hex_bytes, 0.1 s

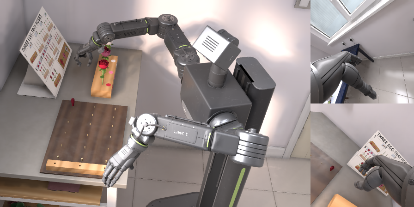R -216 1201 1649, 1 100 0, -100 1 6, 27, tips 13 20 104, 20 59 105, 5 59 105, -8 34 55, -18 33 50. L -12 1049 878, 0 100 0, 80 0 60, 81, tips 13 10 103, 18 -89 104, 3 -90 105, -11 -90 102, -24 -88 86. Base. Camera 1402, 6 65 76, 100 -10 0

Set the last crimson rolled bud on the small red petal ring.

8AF8518DC80B7EF816AAB800800800800800800800800800800800800800800800800800800800800800000800800800800800800800800800800800800800800800800800800
